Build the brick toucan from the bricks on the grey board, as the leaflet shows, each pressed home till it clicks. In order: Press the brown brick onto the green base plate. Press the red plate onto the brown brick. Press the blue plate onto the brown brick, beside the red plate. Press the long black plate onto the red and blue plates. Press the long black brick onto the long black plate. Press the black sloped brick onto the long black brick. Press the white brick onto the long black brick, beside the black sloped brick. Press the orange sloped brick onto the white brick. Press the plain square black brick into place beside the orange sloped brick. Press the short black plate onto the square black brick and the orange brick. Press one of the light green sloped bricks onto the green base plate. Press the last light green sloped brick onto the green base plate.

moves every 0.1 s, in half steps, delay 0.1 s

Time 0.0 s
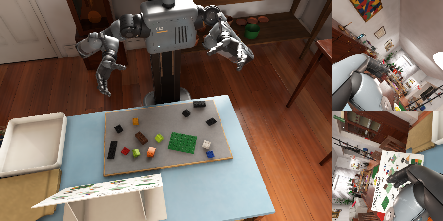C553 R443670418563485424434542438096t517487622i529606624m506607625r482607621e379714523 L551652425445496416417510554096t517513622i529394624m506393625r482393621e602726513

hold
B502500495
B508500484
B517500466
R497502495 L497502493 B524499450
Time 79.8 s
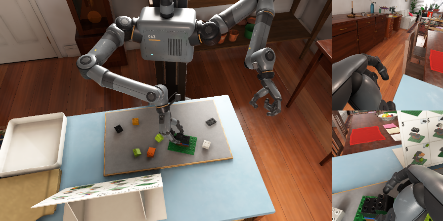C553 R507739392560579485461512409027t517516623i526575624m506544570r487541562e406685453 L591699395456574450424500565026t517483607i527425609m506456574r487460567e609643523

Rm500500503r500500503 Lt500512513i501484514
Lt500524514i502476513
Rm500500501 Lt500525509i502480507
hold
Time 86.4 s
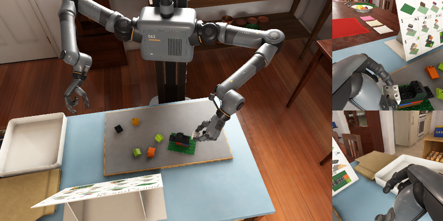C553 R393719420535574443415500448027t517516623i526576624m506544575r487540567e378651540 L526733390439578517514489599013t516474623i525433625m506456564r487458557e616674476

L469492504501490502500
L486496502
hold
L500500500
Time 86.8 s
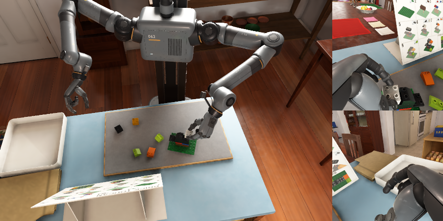C553 R393719420535574443415500448027t517516623i526576624m506544575r487540567e378651540 L520732391438577513508489599013t516474623i525433625m506456564r487458557e615676473

hold
L499502498
L495508498502498499500t505482495i498519494m500499499r500499499
L493514499504496500500
L492516497504496500500
L492516497504496500500
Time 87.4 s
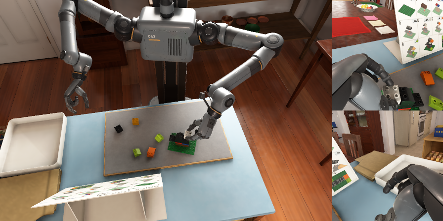C553 R393719420535574443415500448027t517516623i526576624m506544575r487540567e378651540 L519733390437577514507488599014t516475623i525433625m506455563r486457556e615677472

L495512498
L496508497
L497504499
L498504501
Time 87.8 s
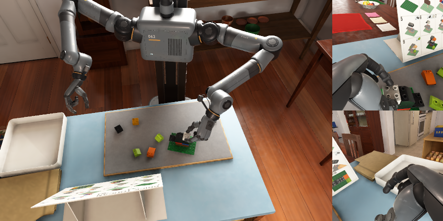C553 R393719420535574443415500448027t517516623i526576624m506544575r487540567e378651540 L518736390437577514505486599014t516475623i525434625m506455563r486457556e614679470

L498502501
L499502498
L499502498
L499504498
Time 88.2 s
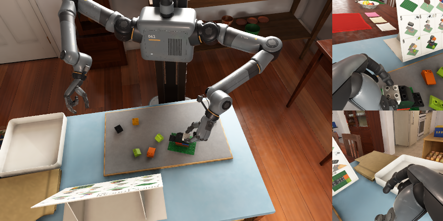C553 R393719420535574443415500448027t517516623i526576624m506544575r487540567e378651540 L518736390437577514505486599014t516475623i525434625m506455563r486457556e614680470

hold
hold
L500506500t506477493i498522492
L500512500t507466487i498532485m500500501r500500501
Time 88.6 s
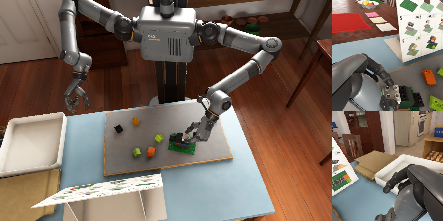C553 R393719420535574443415500448027t517516623i526576624m506544575r487540567e378651540 L518736390437577514505486599014t516475623i525434625m506455563r486457556e614680470

L500516500t507465486i498533484
L500522500t506464486i497534483
L499526498m500500499
L499528498
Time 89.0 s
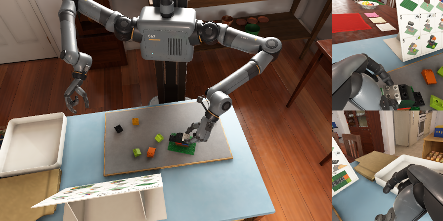C553 R393719421535574443415500448027t517516623i526576624m506544575r487540567e378650540 L518738390437576513505487599013t517475623i525435624m506455564r486457557e614681470

Lt504464486i497533484r500500499
L499528498
hold
R498502496
hold
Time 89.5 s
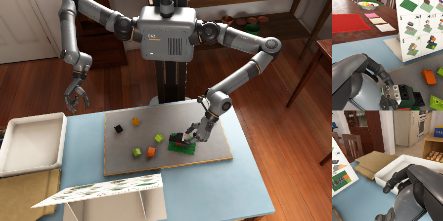C553 R393719421535574443415500448027t517516623i526576624m506544575r487540567e378651540 L518738390436576513505487599013t516475623i525435624m506455563r486457556e613681470

L500526500t503472491i498526490
L500514500t501490498i499509498
R501502493 L500504500t500501500i500499500
L500502500t500502500
